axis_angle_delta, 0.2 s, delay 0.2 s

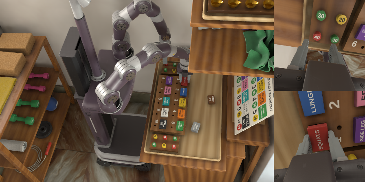R 445 129 831, -1 -9 -100, -100 0 1, 39. L 312 257 873, -1 -1 -100, 0 -100 1, 47. Base. Camera 514 -1093 2443, -18 56 -81, 98 17 -10

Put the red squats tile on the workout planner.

right position: -0.1 0.0 -0.9; gripper: 2.9
left position: 0.0 0.0 0.0; rotation: 1.00 -0.03 0.03 0.1
base: 0.0 0.0 0.0
